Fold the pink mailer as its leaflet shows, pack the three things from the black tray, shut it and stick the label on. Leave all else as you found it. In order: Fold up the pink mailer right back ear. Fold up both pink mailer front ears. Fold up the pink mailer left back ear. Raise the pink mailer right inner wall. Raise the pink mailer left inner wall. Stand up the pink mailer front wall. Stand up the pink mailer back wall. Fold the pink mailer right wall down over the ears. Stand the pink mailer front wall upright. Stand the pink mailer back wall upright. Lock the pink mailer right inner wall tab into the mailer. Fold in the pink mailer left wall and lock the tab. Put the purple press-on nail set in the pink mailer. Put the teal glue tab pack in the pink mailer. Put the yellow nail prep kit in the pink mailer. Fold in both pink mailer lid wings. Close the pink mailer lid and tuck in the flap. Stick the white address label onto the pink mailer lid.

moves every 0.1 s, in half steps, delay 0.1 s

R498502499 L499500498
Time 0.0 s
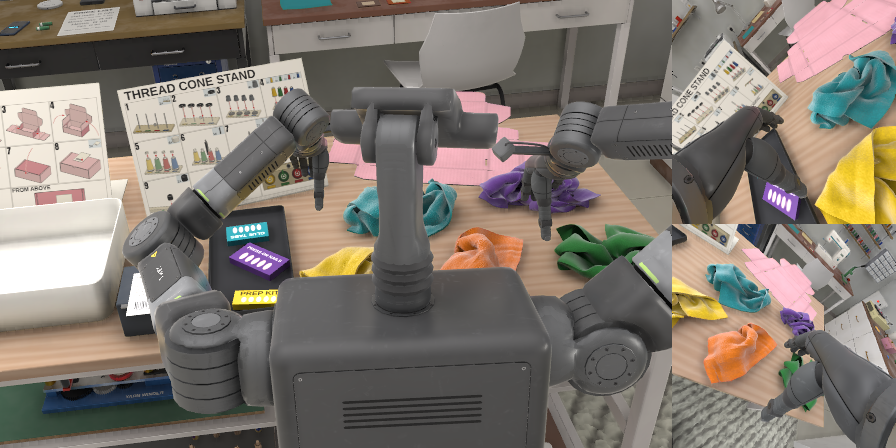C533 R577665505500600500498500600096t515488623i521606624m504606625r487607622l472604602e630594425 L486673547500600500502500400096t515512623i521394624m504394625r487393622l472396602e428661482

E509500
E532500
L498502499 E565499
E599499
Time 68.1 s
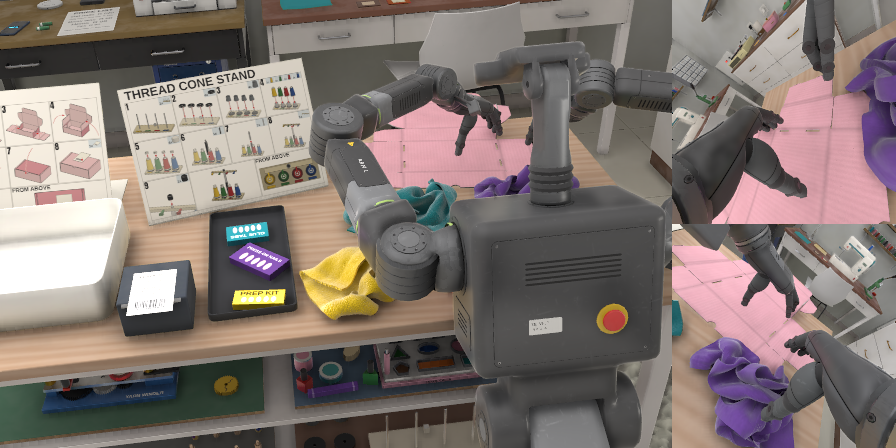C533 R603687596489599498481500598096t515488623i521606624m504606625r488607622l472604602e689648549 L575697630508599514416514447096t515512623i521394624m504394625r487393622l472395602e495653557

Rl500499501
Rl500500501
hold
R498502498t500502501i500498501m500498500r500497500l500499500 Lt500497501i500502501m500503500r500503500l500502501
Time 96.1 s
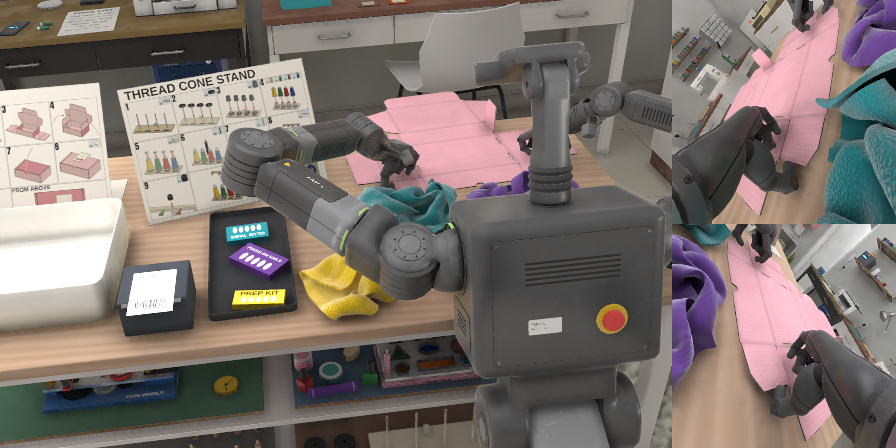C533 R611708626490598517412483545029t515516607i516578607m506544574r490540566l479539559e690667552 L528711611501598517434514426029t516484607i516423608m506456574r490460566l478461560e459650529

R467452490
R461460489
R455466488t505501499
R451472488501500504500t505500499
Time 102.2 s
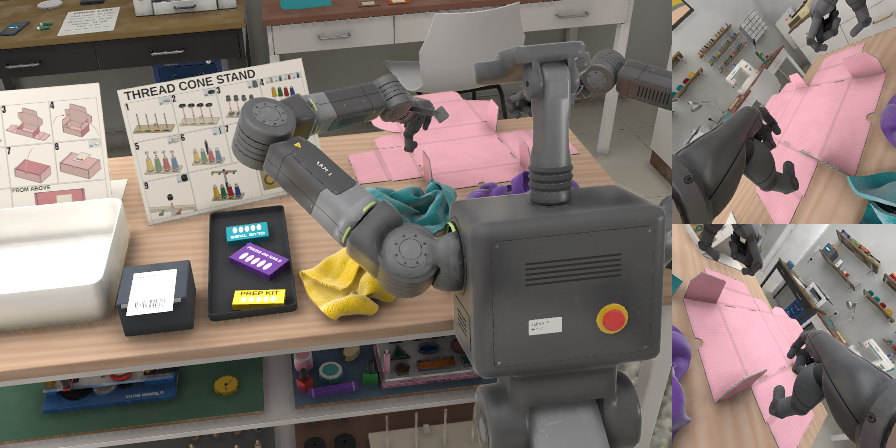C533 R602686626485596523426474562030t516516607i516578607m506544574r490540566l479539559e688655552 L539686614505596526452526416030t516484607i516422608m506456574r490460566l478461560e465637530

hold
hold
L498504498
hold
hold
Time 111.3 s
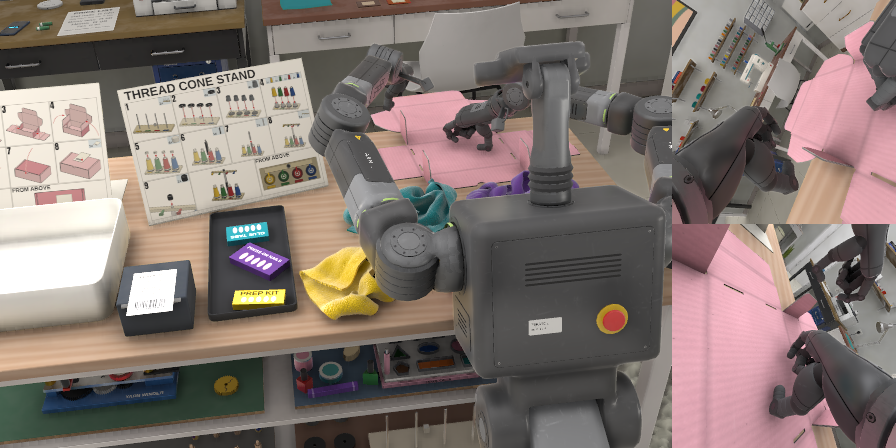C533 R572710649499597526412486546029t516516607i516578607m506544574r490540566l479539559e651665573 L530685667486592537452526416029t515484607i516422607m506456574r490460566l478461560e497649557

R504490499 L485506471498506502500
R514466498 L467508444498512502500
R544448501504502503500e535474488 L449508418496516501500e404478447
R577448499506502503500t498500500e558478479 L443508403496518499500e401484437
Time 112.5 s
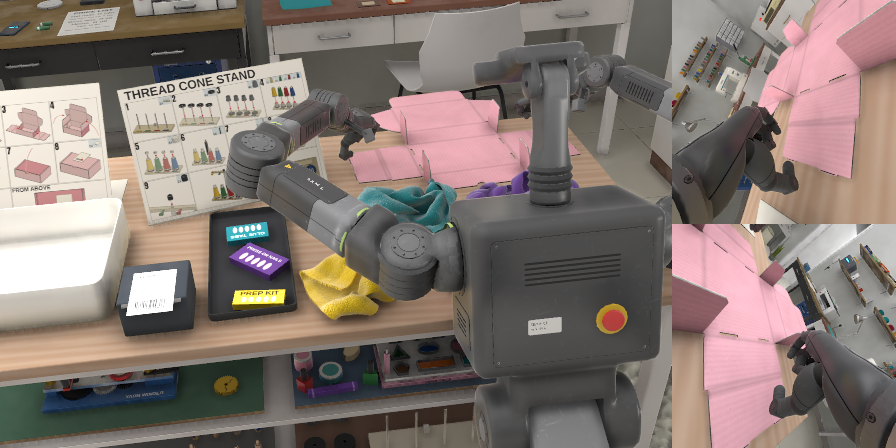C533 R617699652497594533414481547029t516516607i516578607m506544574r490540566l479539559e679664561 L505703633490595530433516428029t515484607i516422607m506456574r490460566l478461560e460652532

R570556508497502493500 L492534497498500502500
R542548505497500493500
R516530501 L500502498
R504514499
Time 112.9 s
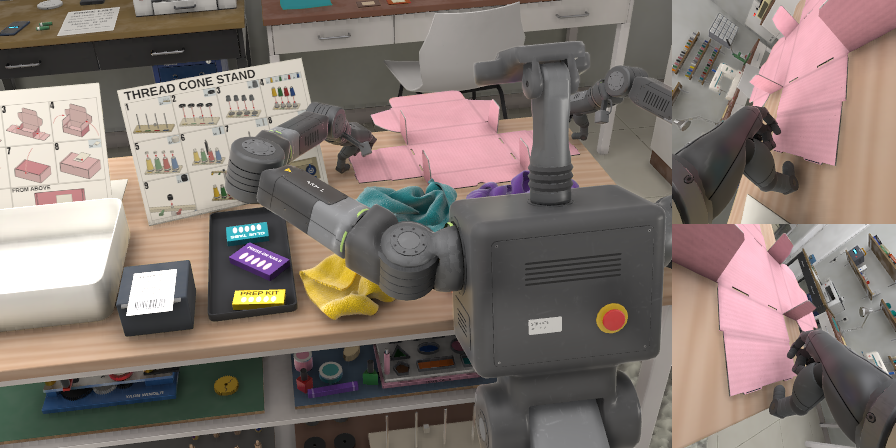C533 R630709654501595531413485547029t516516607i516578607m506544574r490540566l479539559e683669558 L503709633489595529433514427029t515484607i516422607m506456574r490460566l478461560e459655532

hold
hold
hold
R495508495500500498500 L506508499498500502500
R491512494499500496500 L513514498
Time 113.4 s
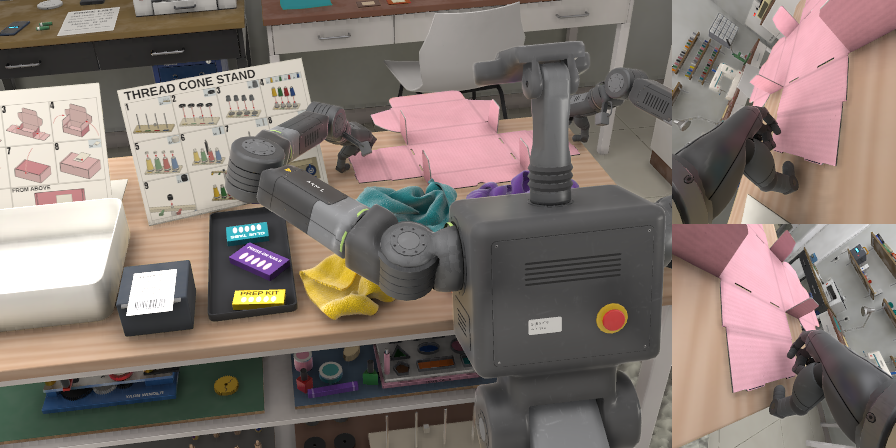C533 R630709653501595531413486547029t516516607i516578607m506544574r490540566l479539559e683670558 L503709633489595529433514427029t515484607i516422607m506456574r490460566l478461560e459655532

R487512494 L516514499498500502500
R487506496 L516506499
R490504496 L510492500e509486506
Rt501500500 L506480499502500498500t501500500
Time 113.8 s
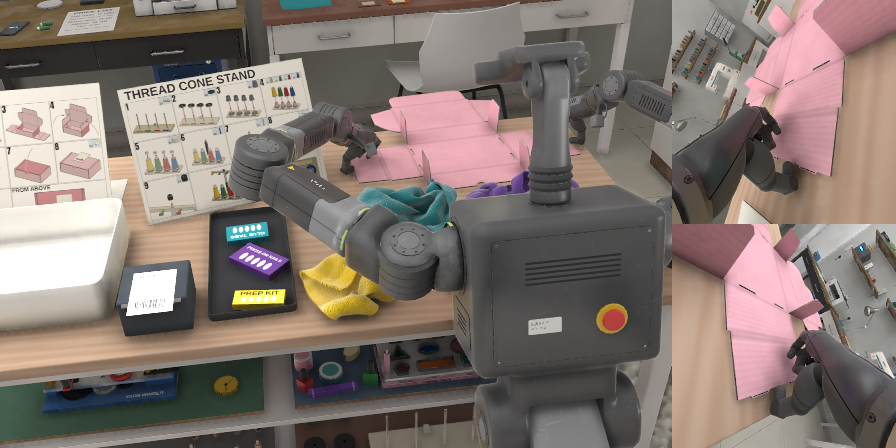C533 R628711653503595530413488548030t515516607i516578607m506544574r490540566l479539559e682669559 L506711633488595527433512427030t515484607i516422607m506456574r490460566l478461560e461655534

Rt502500500 L504470499
L506466499503500496500
L514452500502500490500t502499499
Rt503501499 L522436502501500482500
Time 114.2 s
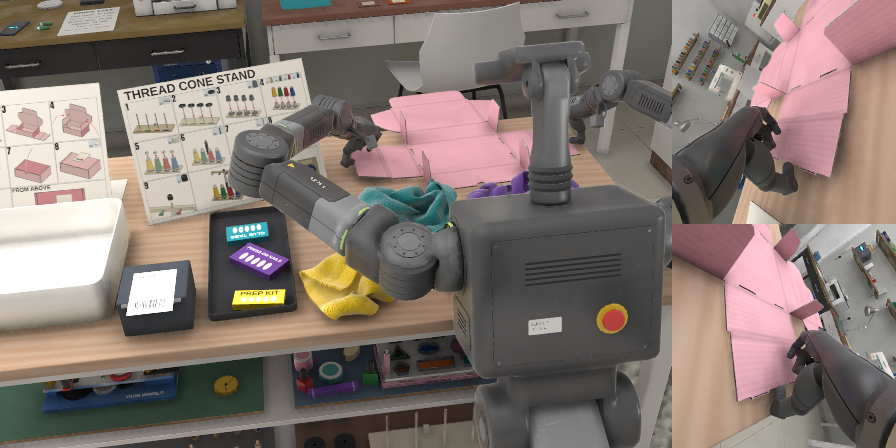C533 R628711653503595530413488547030t515516607i516578607m506544574r490540566l479539559e682669559 L506706633489595528433514427030t515485607i516422607m506456574r490460566l478461560e461653533

R496504497 L530426503500500478500t503498499
L538428504498500477500e512488510
L548432506498500477500e519484517
L552436507498500477500e521484518
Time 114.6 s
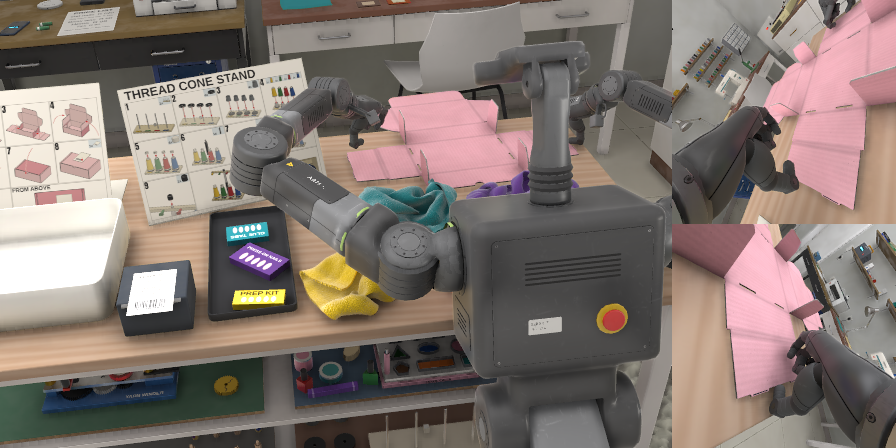C533 R628711653503595530413488547029t516517607i516578607m506544574r490540566l479539559e682669559 L513691634503596528435523427029t517483607i516422607m506456574r490460566l478461560e461652533

L558448508496500477500t499501500e525490522
L561454508498498477500e526490525
Rt501499500 L567462509498498477500e530490527
L569466510497500479500
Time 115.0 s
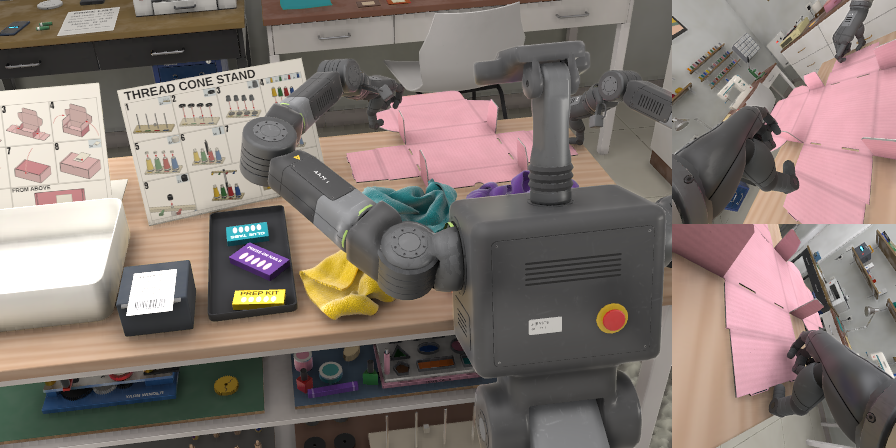C533 R628711653503595530413488547028t517517606i516578607m506544574r490540566l479539559e682669559 L525681636518595526440531426029t516484607i516422607m506456574r490460566l478461560e465649537

L567474509497500483500
Rt501498500 L556484507496498487500
L514494500499498496500
L471504493501500504500
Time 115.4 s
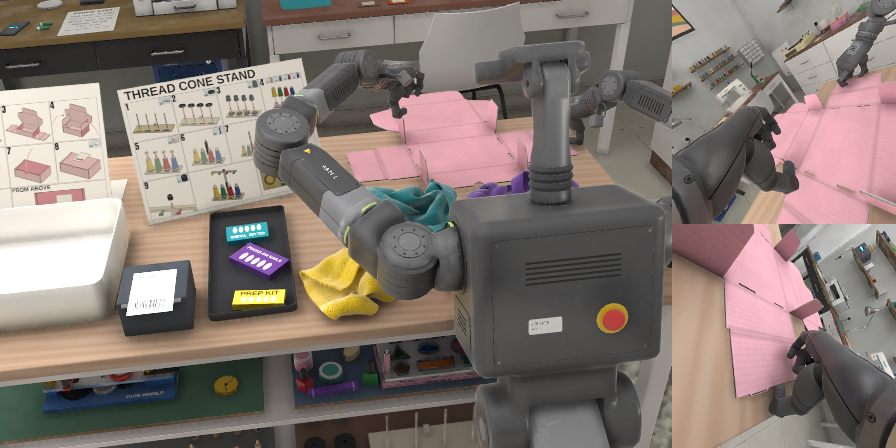C533 R628711653503595530413488547029t517517607i516578607m506544574r490540566l479539559e682669559 L538676638527593523444535425029t516484607i516422607m506456574r490460566l478461560e471648542

L437512487502502511500e477502480
Rt500498500 L427518486502500514500
L423522485501498518500
L425524485500496522500
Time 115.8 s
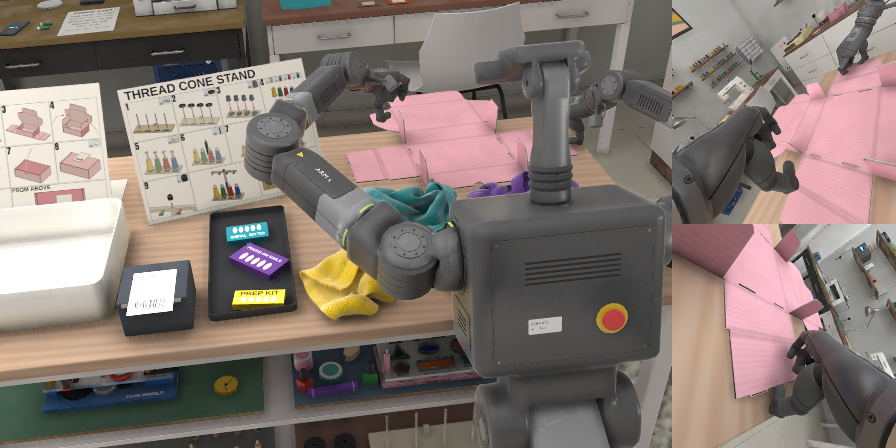C533 R628711653503595530413488547029t516516607i516578607m506544574r490540566l479539559e682669559 L526678636520595524441532426029t516484607i516422607m506456574r490460566l478461560e467648538

L435514487499498520500
R502502498 L453498492497498516500
R508500499 L486472498494498513500
R514496502 L524452502494500513500e541456521
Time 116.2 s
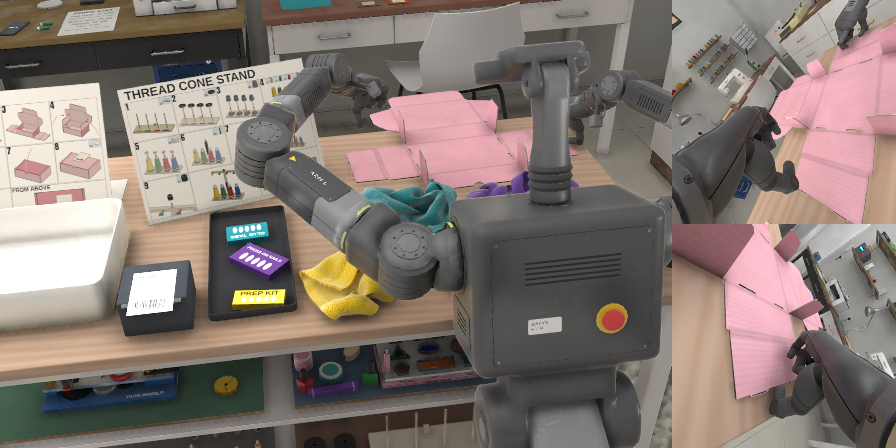C533 R628711653503595530413488547030t516516607i516578607m506544574r490540566l479539559e682669559 L514680634508597524439523424029t516484607i516422607m506456574r490460566l478461560e463648534

R514494511 L570452508491506515500e568450542
R509494518t500501500 L600470511491512517500e582462553
R501496520 L613500515491522517500e593480562
R499500518 L608528518493528515500
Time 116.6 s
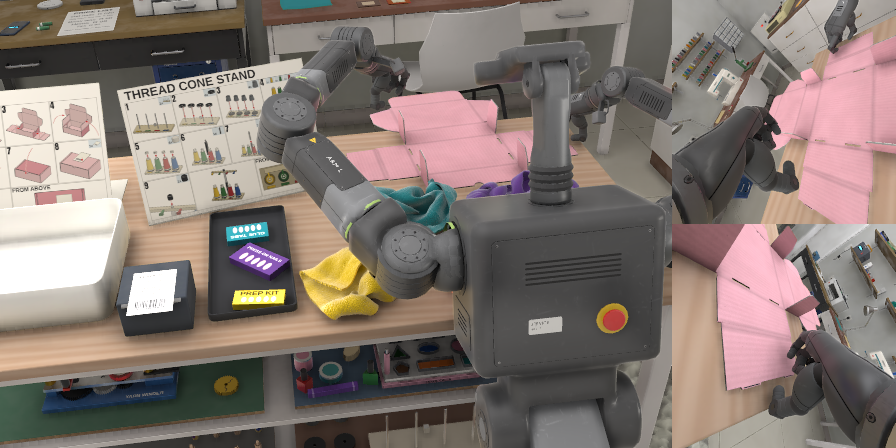C533 R630710655503595530413488548030t516516607i516578607m506544574r490540566l479539559e681669560 L527672636499598518433513427029t516484607i516422607m506456574r490460566l478461560e474640541

R498502512 L586556521496534513500
R497498508 L563570523498538512500
L543584523498538510500
L536594524499536508500
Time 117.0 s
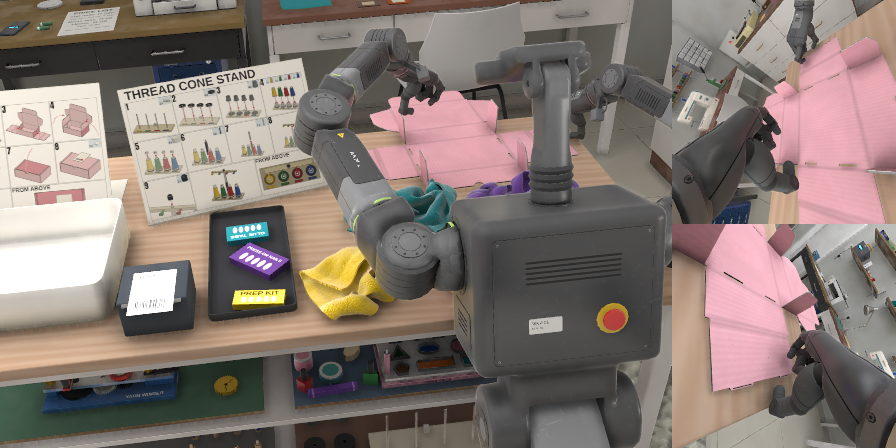C533 R630710658503595530413488547029t516516607i516578607m506544574r490540566l479539559e678670562 L543683641494599515417503444029t516484607i516422607m506456574r490460566l478461560e489644552

L536604526499528506500e564564539
L536606528502516502500e559560532
L529594523e549550524
L518576515502502500500
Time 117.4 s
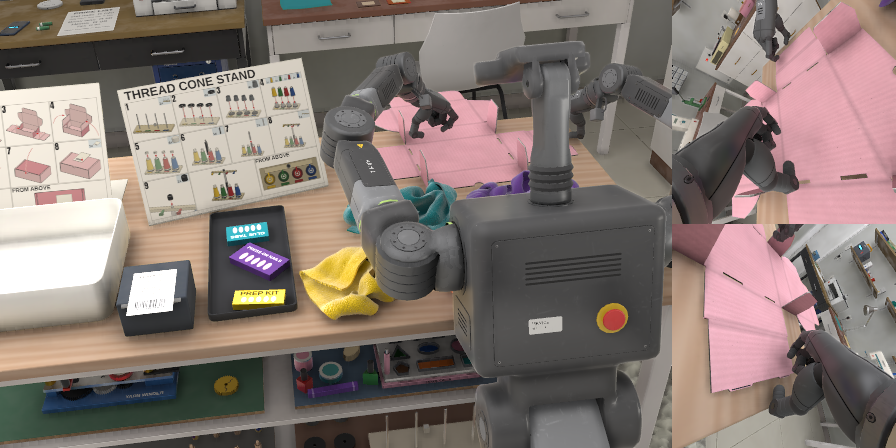C533 R630710658503595530413488547029t516516607i516578607m506544574r490540566l479539559e678670562 L551703647493599516409500459029t516484607i516422607m506456574r490460566l478461560e500656559

L507554505
L500538498
L499520496
Li500499501
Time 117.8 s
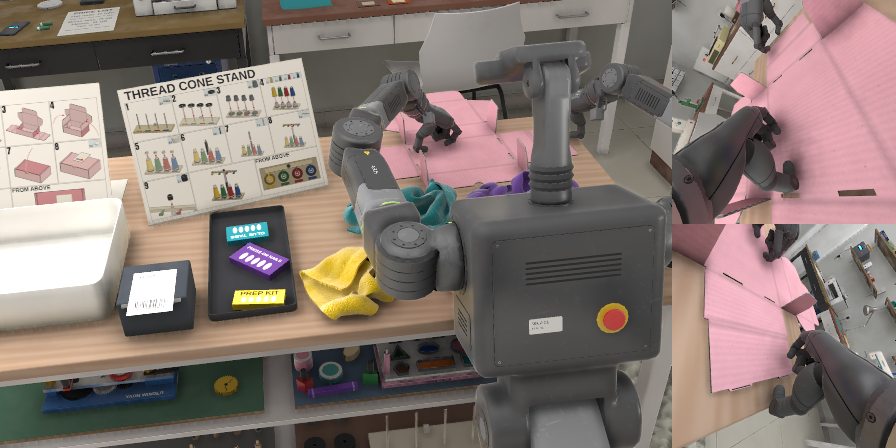C533 R630709658503595530413488547029t516516607i516578607m506544574r490540566l479539559e678669562 L552711648493598517409501459029t516483607i516423607m506456574r490460566l478461560e503663561

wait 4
Lt500501501i500499502
Lt500502501
R498498498
hold
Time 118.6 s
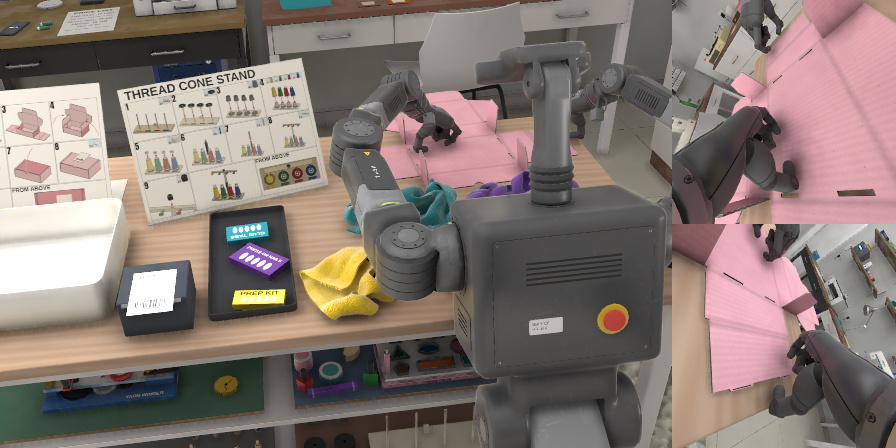C533 R630710658503595530413488547029t516516607i516578607m506544574r490540566l479539559e677670562 L553711648493598517409501459029t516484607i516423607m506456574r490460566l478461560e504663561

hold
hold
R495504493500502500500 Li500498502
R494506489
R492508485
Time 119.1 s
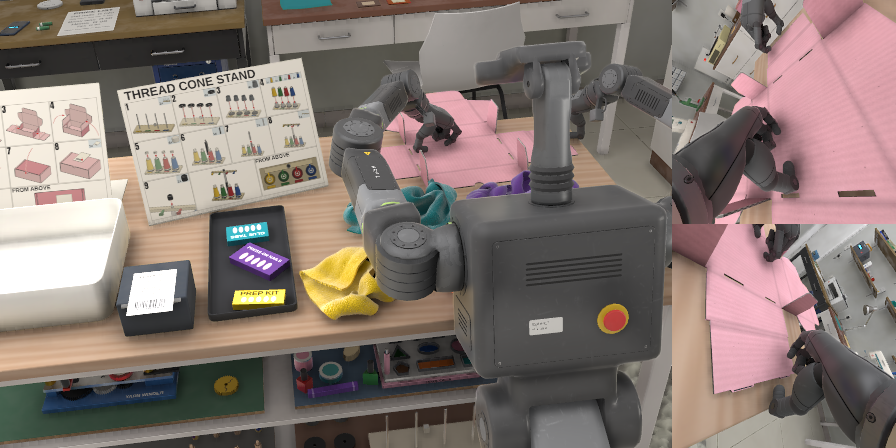C533 R629710657503595530413488548029t516516607i516578607m506544574r490540566l479539559e678670562 L553711648493598517409501459029t516484607i516423607m506456574r490460566l478461560e504663561

R492508486500502500500 Li500497502
R490508490
R489504494
R489502496 Lt500502500i499496502
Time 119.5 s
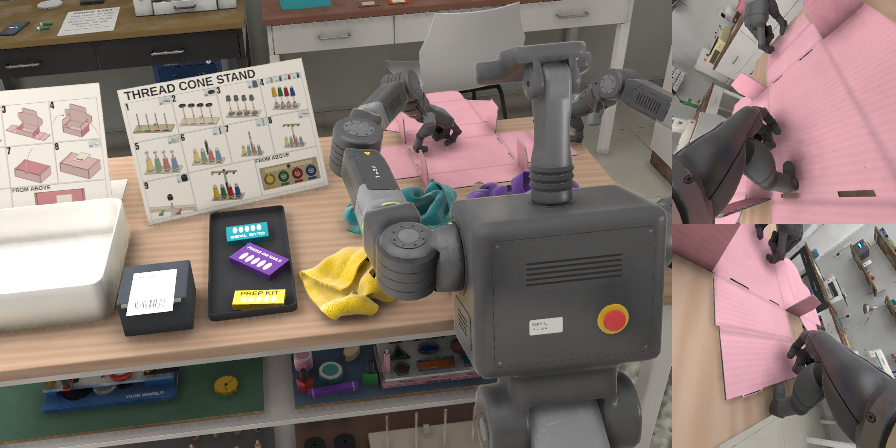C533 R628711655503595530414488549029t516516607i516578607m506544574r490540566l479539559e680670561 L553711648493598517409501459029t516484607i516423607m506456574r490460566l478461560e504663561

R488502498
R490502498
hold
R494496499
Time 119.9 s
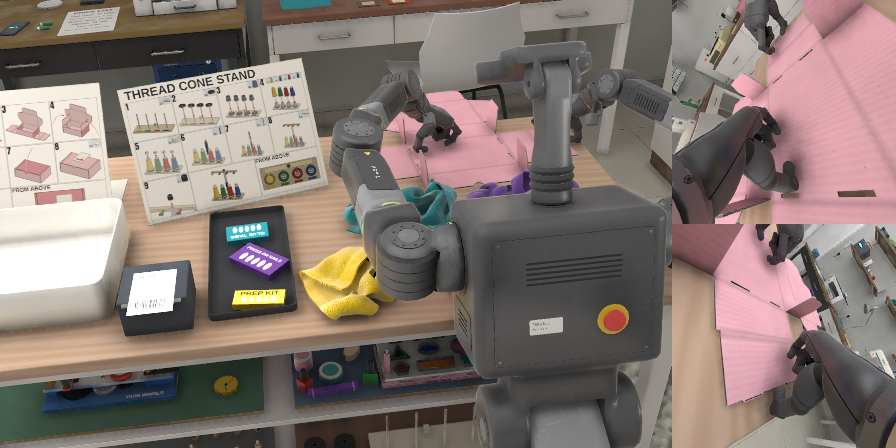C533 R627711655504595530414488549030t515516607i516578607m506544574r490540566l479539559e679670561 L553711648493598517409501459029t516484607i516423607m506456574r490460566l478461560e504663561

R494490499 Li499495502
R494484499t502501499
R492480497502500502500
R492478497
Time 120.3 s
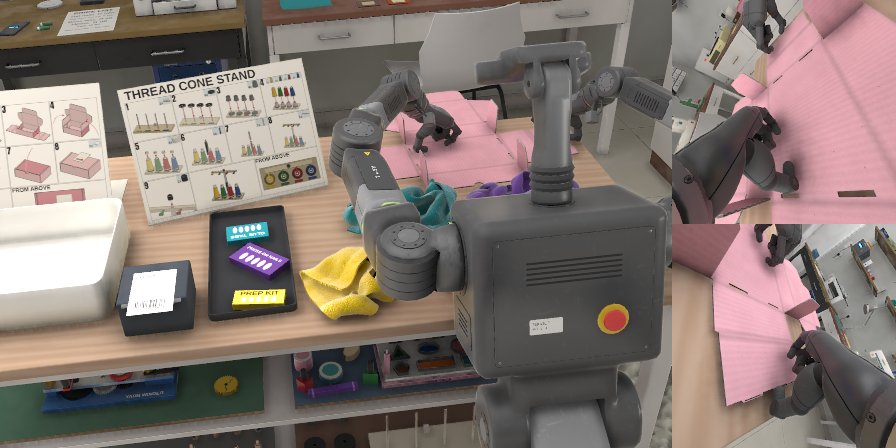C533 R627709655503595530414488549030t515515608i516578607m506544574r490540566l479539559e679669561 L553711648493598517409501459029t516484607i516423607m506456574r490460566l478461560e503663561

R492480499502500502500e498486500
R492486499 Li499495502
Li499494502
hold
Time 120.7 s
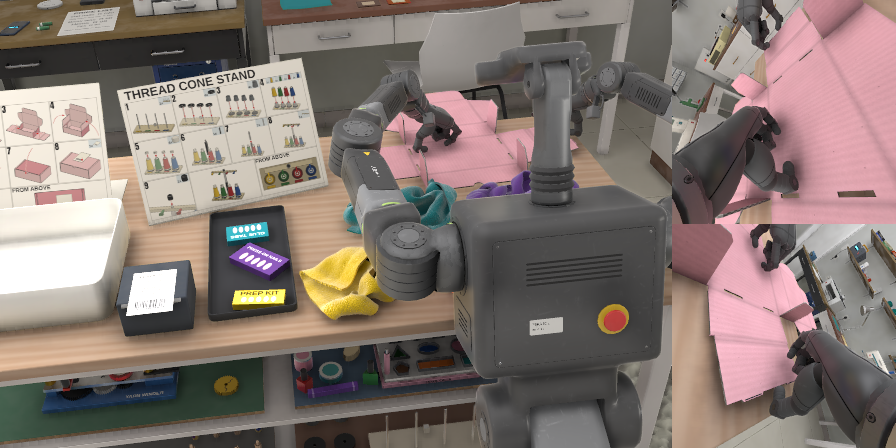C533 R626706655502595530414487549030t515515607i516578607m506544574r490540566l479539559e680667561 L552711648493598517409501459029t516484607i516423607m506456574r490460566l478461560e503663561

Rt502502498
hold
R490488498499500504500
R484468497498498510500t502501499
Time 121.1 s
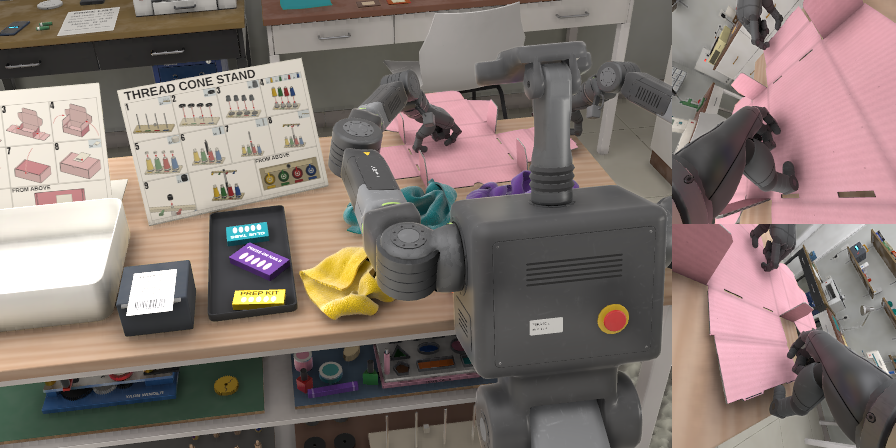C533 R627706655502595530414487549029t516516607i516578607m506544574r490540566l479539559e680667561 L552711648493598517409501459030t516484607i516422607m506456574r490460566l478461560e503663561

R476446496498498514500
R468436495495500517500 Lt501501500
R463436494493502519500
R457440493491500519500t502501499
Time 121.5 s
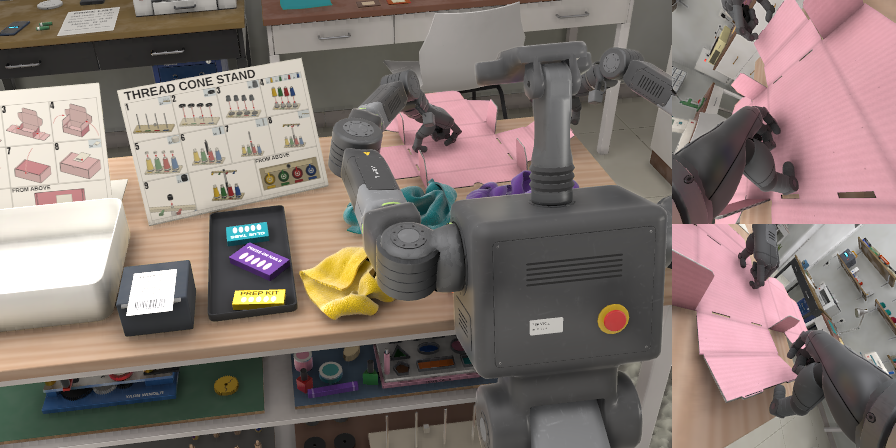C533 R623696654493596528415480549029t516517607i516578607m506544574r490540566l479539559e679666561 L552711648493598517409501459030t515484607i516422607m506456574r490460566l478461560e503663561

R451444492491500519500e476476512
R446448493491500519500t502500499
R442454492491500519500
R441460492491502519500t501499499 Li499496502
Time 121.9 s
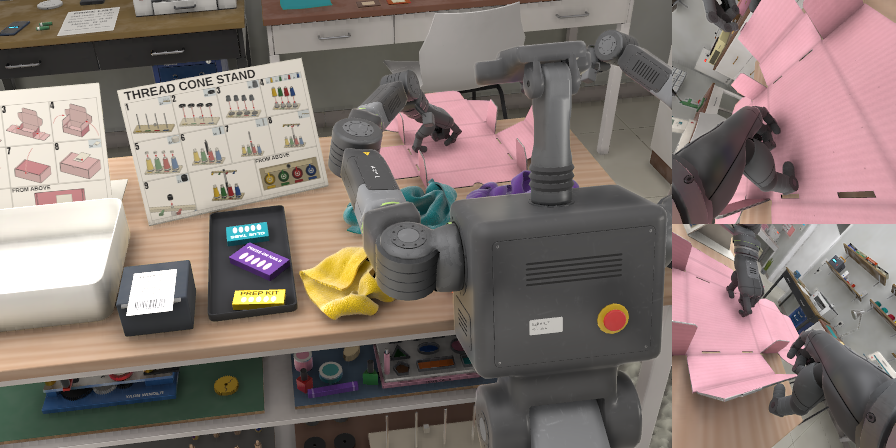C533 R613685653481596522418472550028t517518606i516578607m506544574r490540566l479539559e675662563 L552711648493598517409501459030t515484607i516421607m506456574r490460566l478461560e503663561

R439464490491502517500 Lt502501500
R435468489491502517500t501498500
R435476489492500513500t500498500
R439482490494500511500e474488510 Lt502500500
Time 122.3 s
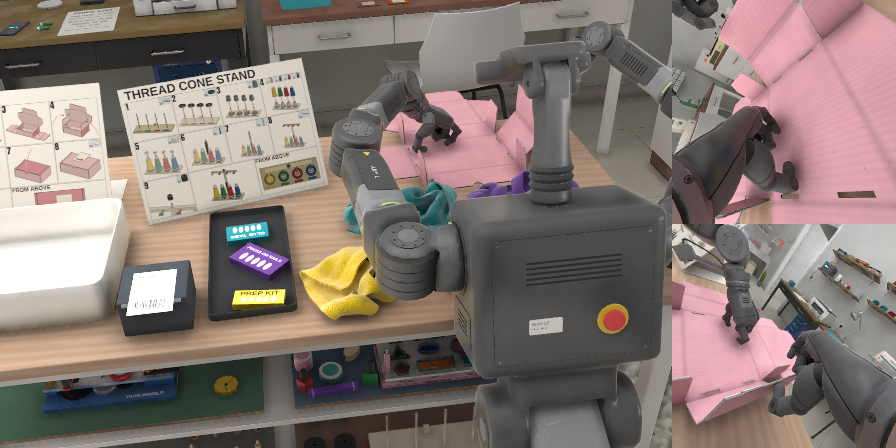C533 R601678651470594516422466553028t517517607i516578607m506544574r490540566l479539559e670660566 L552711648493598517409501459030t516484607i516421607m506456574r490460566l478461560e503663561

R466490494t500498500 Li500497503
R510500500502500500500
R548510506503500492500t500499500
R567518509504500489500
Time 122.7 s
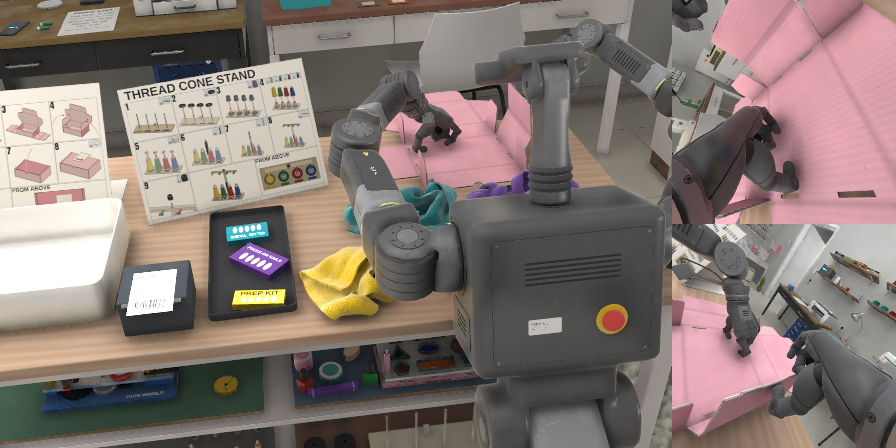C533 R597676650468594515423465553030t517515607i516578607m506544574r490540566l479539559e668659567 L552711648494598517409501459030t516484607i516421608m506456574r490460566l478461560e503663561

R569520510507502485500t499500499 Li499497502
R569522510507502483500
R564518507505504481500
R559510508503504480500e505484495
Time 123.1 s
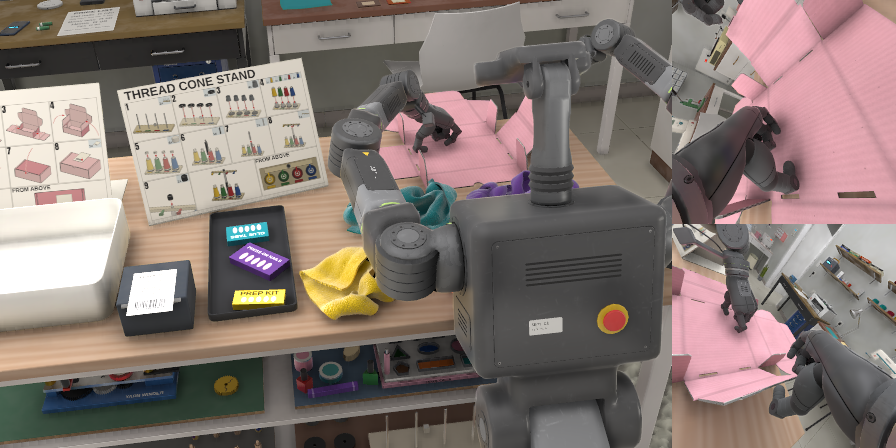C533 R612680653478596519420471553029t516516607i516578607m506544574r490540566l479539559e672660565 L552711648494598517409501459030t517484607i516422608m506456574r490460566l478461560e503663561

R544502505503502484500e501480494
R524500502t500499500 Lt500501499
Rt500499500
Rt499500500 Li500498502
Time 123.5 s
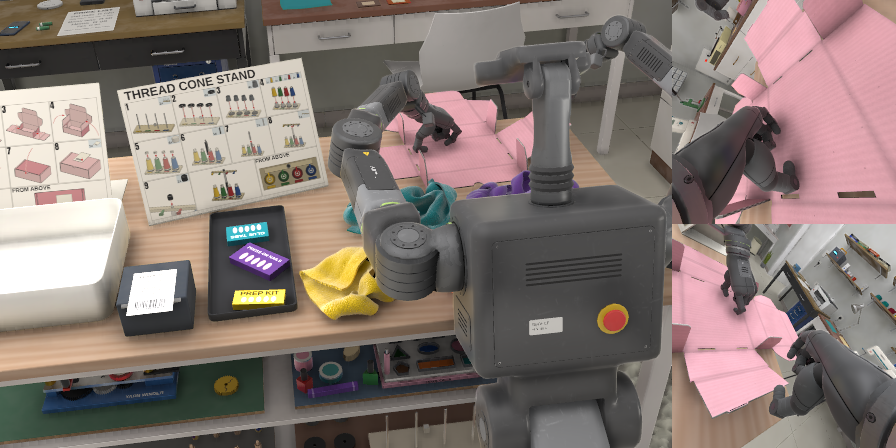C533 R620680654486597520419477553030t516516607i516578607m506544574r490540566l479539559e674658563 L552711648494598517409501459030t517484607i516422608m506456574r490460566l478461560e503663561

Rt500501500 Lt500501500
hold
hold
Lt499501500
R496504499t500499500
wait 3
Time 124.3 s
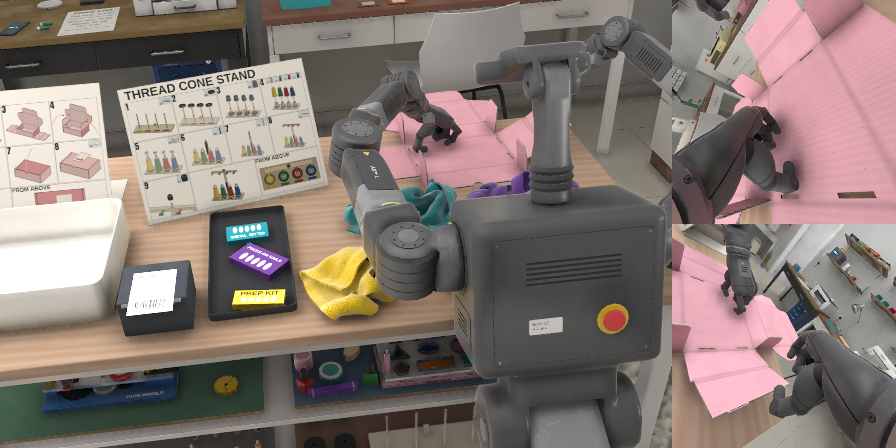C533 R619681654486597520419477553029t516516607i516578607m506544574r490540566l479539559e673658563 L553711648494598517409501459030t516484607i516422608m506456574r490460566l478461560e503663561

R498500498
R497496495 L497512493
R488478490499500496500 L497494483
R471458481497500491500 L493472470i500498502
R438452473496494487500 L474450459502494500500i500500501
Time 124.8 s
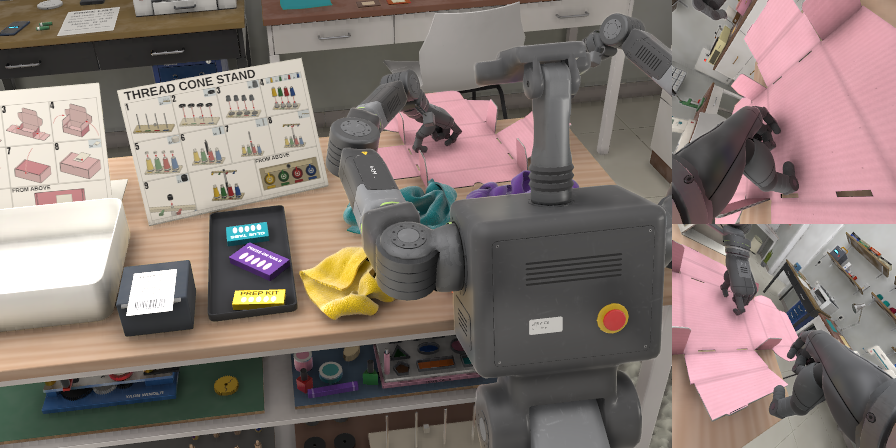C533 R618678653487597519418479554030t516516607i516578607m506544574r490540566l479539559e673657563 L553710647493598516409500459031t516485607i516420609m506456574r490460566l478461560e502662561

R410462468497490483500 L449438457507486497500t500499500i500502499
R391492471497482481500 L419454462511478494500i500502498e405458451
R390522479497478481500 L399478473514472492500e404468443
R406558492499472484500 L390488481516468491500e407478438
